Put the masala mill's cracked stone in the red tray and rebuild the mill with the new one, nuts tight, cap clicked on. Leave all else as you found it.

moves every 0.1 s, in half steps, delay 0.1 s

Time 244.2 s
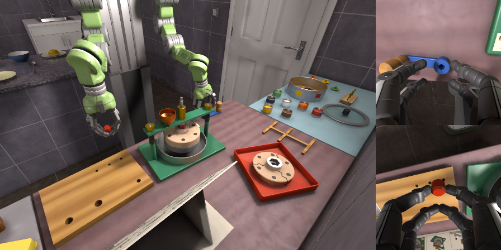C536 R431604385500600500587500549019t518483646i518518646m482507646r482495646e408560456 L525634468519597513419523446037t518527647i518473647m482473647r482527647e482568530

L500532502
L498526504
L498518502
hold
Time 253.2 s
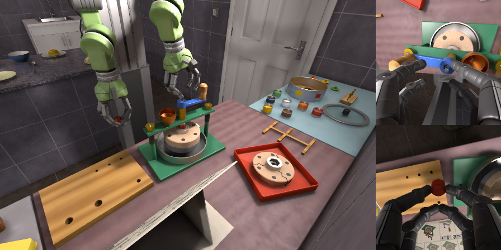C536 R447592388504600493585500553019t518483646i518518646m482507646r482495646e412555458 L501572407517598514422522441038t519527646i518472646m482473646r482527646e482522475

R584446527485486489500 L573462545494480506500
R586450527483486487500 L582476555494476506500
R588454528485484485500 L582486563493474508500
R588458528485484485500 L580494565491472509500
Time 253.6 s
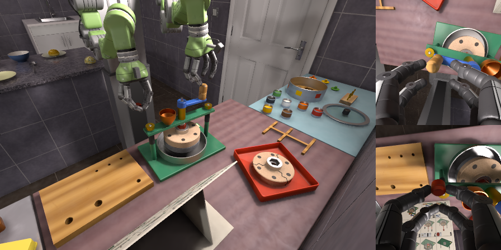C536 R466581393514598483578500562019t518483646i518518646m482507646r482495646e416553461 L518567418509599511432514428038t519527646i518472646m482473646r482527646e492522484

R590464530485486487500 L572506566492474506500
R592470530487488487500 L564516564492476506500
R594476528489488487500 L560528564492478506500
R590482526489490489500 L556542569492478505500
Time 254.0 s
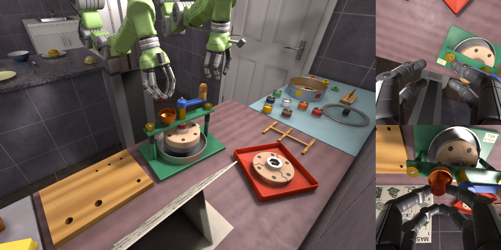C536 R486575399525594476572499570019t518483646i518518646m482507646r482495646e422553462 L533570431502600505446505416038t519527646i518472646m482473646r482527646e499529496

R574490523 L550552567492478505500
R553494519498498496500 L542556565494482502500e511546549
R527498510 L531548552498490502500e505528540
R506498504 L518536537498496500500e504520526
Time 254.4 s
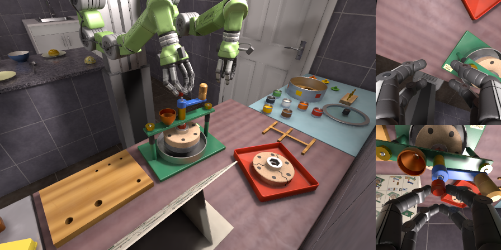C536 R499573403528592473570499571019t518483646i518518646m482507646r482495646e428553462 L542581444499600500457500410038t519527646i518472646m482473646r482527646e501539507

L507520520
hold
L498500500502500500500
hold
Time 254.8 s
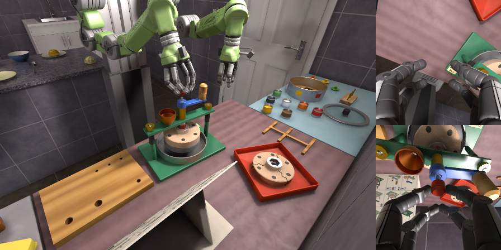C536 R499573402528592474570499571019t518483646i518518646m482507646r482495646e428553462 L544584447500600500458500409038t519527646i518472646m482473646r482527646e501541509

L498498502
hold
R498506502498498500500
R500512500
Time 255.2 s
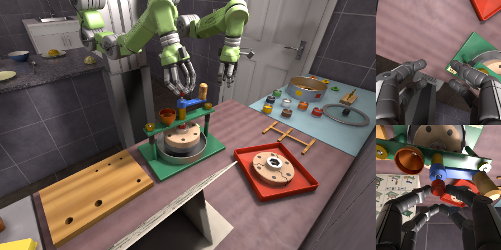C536 R499574402529592473570499572019t518483646i518518646m482507646r482495646e428553462 L544584447500600500458500409038t519527646i518472646m482473646r482527646e501541508

R500516500
R498516500
R498518502
R498516502
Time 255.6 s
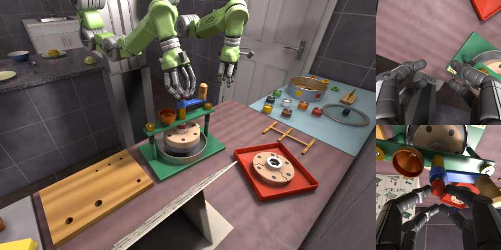C536 R499577402529592473569499572019t518483646i518518646m482507646r482495646e428555462 L544584447500600500458500409038t519527646i518472646m482473646r482527646e501541508

hold
R498500502
R498500502500500502500
hold
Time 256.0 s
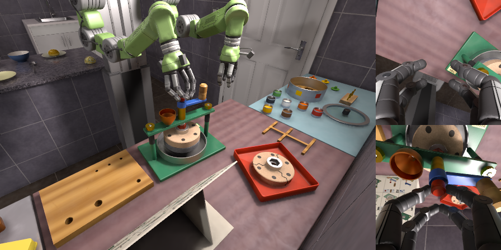C536 R499579402528592473569499572019t518483646i518518646m482507646r482495646e427556462 L544584447500600500458500409038t519527646i518472646m482473646r482527646e501541508

hold
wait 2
L498500500
L496500498
hold
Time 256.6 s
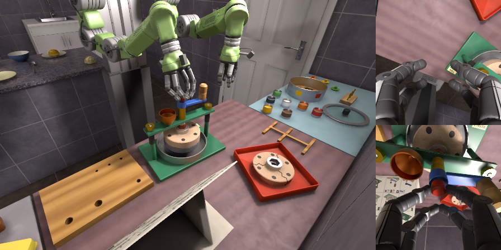C536 R499579402528592473569500572019t518483646i518518646m482507646r482495646e427556462 L544584446500600500458500409038t519527646i518472646m482473646r482527646e501541508

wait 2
Rt500504499i500493498m500494498r500506498
R498498502t500501500i500499500m500499500r500501500
Rt500499500i500501500m500501500r500499500
Rt500498500i500502500m500502500r500499500
Ri500502499m500502499r500498499
Rt500497500i500503500m500503500r500497500
Rt500492500i500508500m500513500r500487500
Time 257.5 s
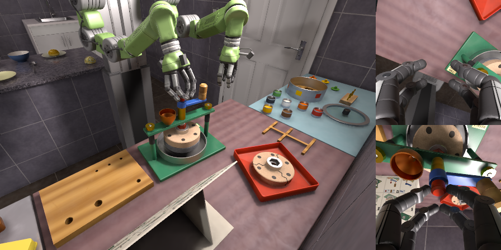C536 R499579402528592473569500572025t518480647i518521646m482509646r482492646e427556462 L543584446500600500458500409038t519527646i518472646m482473646r482527646e501541508

Rt500493500m500515501r500483501
Rt500497500i500504500
Ri500499500
R498498500
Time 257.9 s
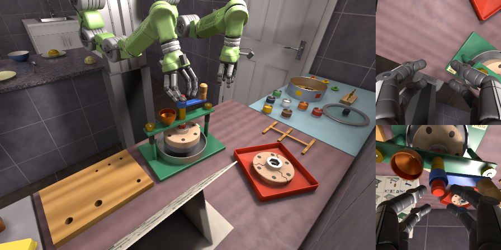C536 R499579402528592473569500572036t518475647i518527646m482524647r482477647e427556462 L543584446500600500458500409038t519527646i518472646m482473646r482527646e501541508

R496498500
hold
R498498502
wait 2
R498486504t500505500i500496500m500495500r500506500
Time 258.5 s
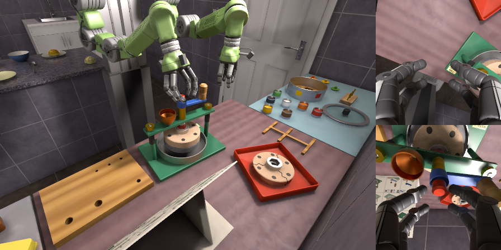C536 R499579402528592473569500572034t518475647i518525646m482524647r482476647e427556462 L543584446500600500458500409038t519527646i518472646m482473646r482527646e501541508

R500476504
R500476504t500505500i500495500m500495500r500506500
R498482504t500505500i500495500m500494500r500506500
R498486502t500505500i500496500m500495500r500506500
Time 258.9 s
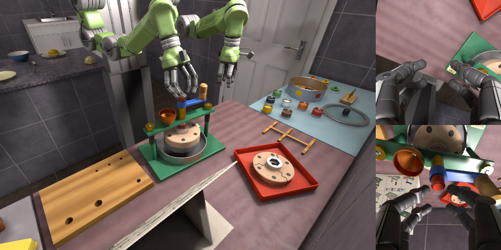C536 R499575403528592473569500572024t518480647i518521646m482519647r482481647e428553462 L543584446500600500458500409038t519527646i518472646m482473646r482527646e501541508

R498492502t500505500i500495500m500494500r500506500
Rt500505500i500495500m500494500r500506500
Rt500505500m500494500r500506500
Rt500505500i500495500m500494499r500506499
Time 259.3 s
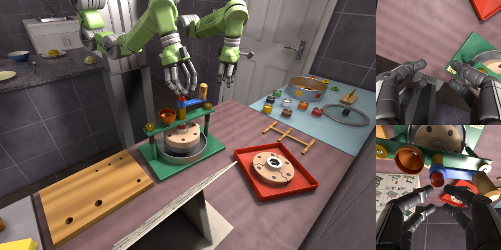C536 R499574403528592473569500572014t518486647i518516646m482514647r482487647e428553462 L543584446500600500458500409038t519527646i518472646m482473646r482527646e501541508

Rt500505500i500495500m500494499r500506499
R498504502t500505500i500495500m500495500r500505500
R498510502t500505500i500495500m500496500
R498514502t500504500i500495500
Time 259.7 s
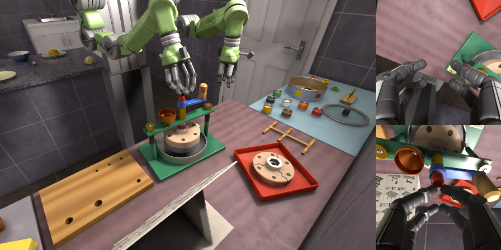C536 R499574403528592473569500572001t518493647i518510647m482508647r482493647e428553462 L543584446500600500458500409038t519527646i518472646m482473646r482527646e501541508

R498516502t500501500i500498500r500503499
R498522500t500504498i500491496m500490496r500511495
R498526500m500490495 L500500500
R498532498
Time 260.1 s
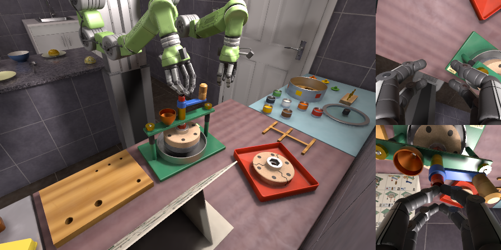C536 R499575403528592473570500572000t517497645i518510647m482506647r482495647e428554462 L543584447500600500458500409038t519527646i518472646m482473646r482527646e501541508

R498536498
R498540500
R498546500
hold
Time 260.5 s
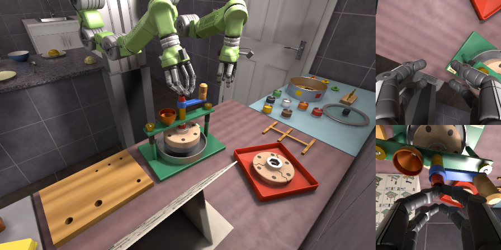C536 R499575403529592473570500572000t517497644i518511647m482506647r482495647e428554462 L543584447500600500458500409038t519527646i518472646m482473646r482527646e501541508

hold
hold
R500534498t501502500r500509496
R500522498t501496501i500495498m500498498r500502497
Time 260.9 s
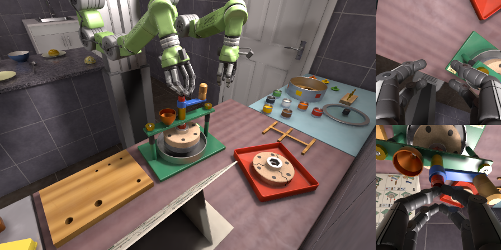C536 R499575403529592473570500572000t517497644i518511646m482506647r482495647e428554462 L543584447500600500458500409038t519527646i518472646m482473646r482527646e501541508

R500510498t501486502i500506500m500510500r500490499
R498500500t501479502i500513500m500517500r500482499
R498494502t501479503i500515501m500517501r500482501
R496490502t501480503
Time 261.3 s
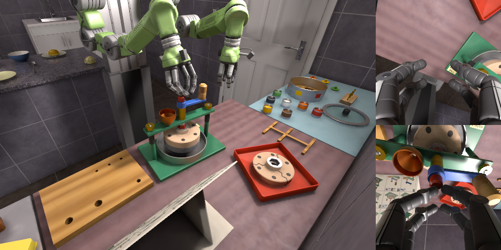C536 R499575403527593474569500572010t517490644i518515646m482513646r482487646e428553462 L544584446500600500458500409038t519527646i518472646m482473646r482527646e501541508

Rt501494501i500504500m500505500
Rt501500500r500498500
Rt500503500
hold
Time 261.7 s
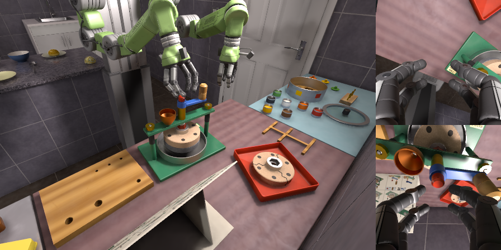C536 R499574403528592473569500572035t519474647i518525646m482524647r482475647e428553462 L543584446500600500458500409038t519527646i518472646m482473646r482527646e501541508

hold
hold
R498510500
R496520500
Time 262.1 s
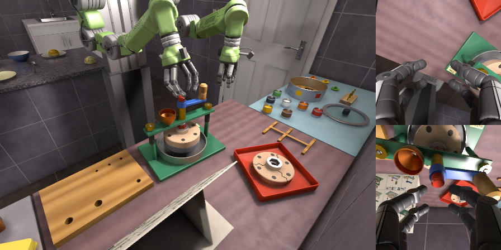C536 R499574402528592473569500572033t518475647i518525646m482525647r482475647e428553462 L543584446500600500458500409038t519527646i518472646m482473646r482527646e501541508

R498524502
R498522502
hold
R498504502
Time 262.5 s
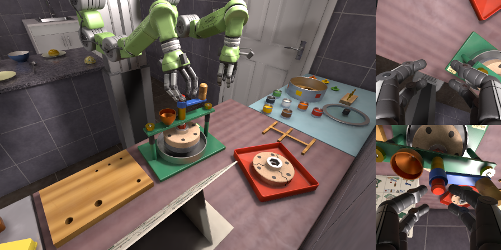C536 R499579402528592473569500572033t518475647i518525646m482525647r482475647e427556462 L543584446500600500458500409038t519527646i518472646m482473646r482527646e501541508

hold
R498500502
Rt500503500i500498500m500497500r500503500
Rt500509500i500492500m500492500r500509500
Rt500502500i500498500m500498500r500502500
Rt500505498i500492498m500492498r500508498
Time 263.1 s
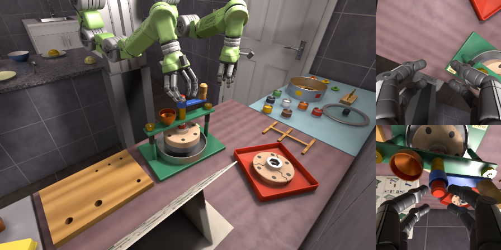C536 R499580402528592473569500572028t518478647i518522647m482522647r482478647e427556463 L543584446500600500458500409038t519527646i518472646m482473646r482527646e501541508

Rt500504500i500497500m500496500r500504500
Ri500496500m500496500r500505500
Rt500499501i500501501m500500501r500500501
Rt500502498i500494498m500497498r500503498
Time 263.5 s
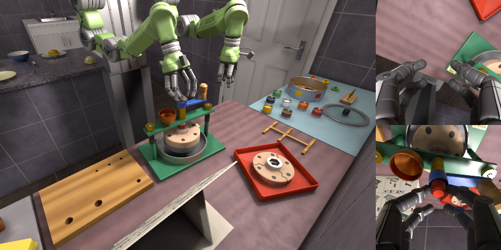C536 R499579402528592473569500572021t518482647i518519647m482516646r482485647e427556463 L543584446500600500458500409038t519527646i518472646m482473646r482527646e501541508

Rt500506497i500489496m500492497r500508497
Rt500509496i500486494m500489495r500511495
Rt500508497i500487496
Rt500509497i500487496m500494498r500506498
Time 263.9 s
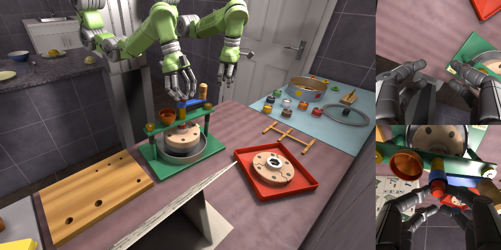C536 R499580402528592473569500572019t518483646i518518646m482507642r482493642e427556463 L543584446500600500458500409038t519527646i518472646m482473646r482527646e501541508

hold
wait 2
R498494502
R498488502
R498484502
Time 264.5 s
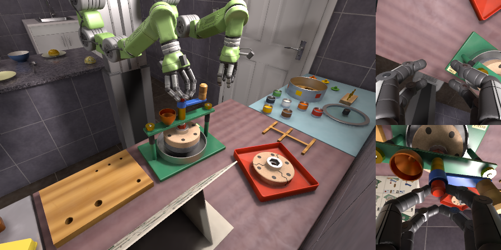C536 R499579402528592473569500572019t518483646i518518647m482507643r482494643e427555462 L543584446500600500458500409038t519527646i518472646m482473646r482527646e501541508

R498482502
R498486502
hold
hold
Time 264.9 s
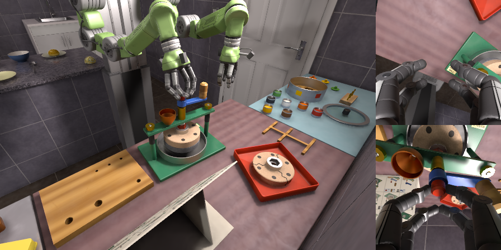C536 R499578402528592473569500572019t519483646i518518647m482507643r482494643e427555462 L543584446500600500458500409038t519527646i518472646m482473646r482527646e501541508

R498498502
R498504502
R498508502
R498508502
R498506502
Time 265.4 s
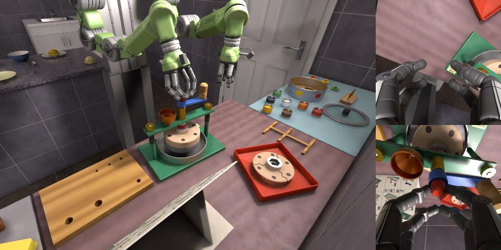C536 R499579402528592473569500572019t519483646i518518647m482507643r482494643e427556462 L543584446500600500458500409038t519527646i518472646m482473646r482527646e501541508

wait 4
R498500504
hold
hold
hold
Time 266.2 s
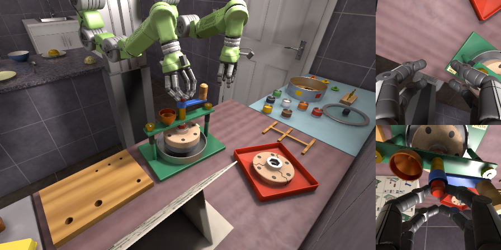C536 R499579403528592473569500572021t519481647i518518647m482507643r482493643e427556463 L543584446500600500458500409038t519527646i518472646m482473646r482527646e501541508

Rt500504499i500493498m500498500r500501500
R498498502t501500500i500499500m500499500r500501500
Rt500499500i500501500m500501500r500499500
Rt500499500i500502500m500502500r500498500
Rt500498500i500502500m500503500r500497500
Rt500497500i500503500m500503500r500497500
Rt500493500i500506500m500511502r500488502
Rt500496500i500504500m500513503r500487503
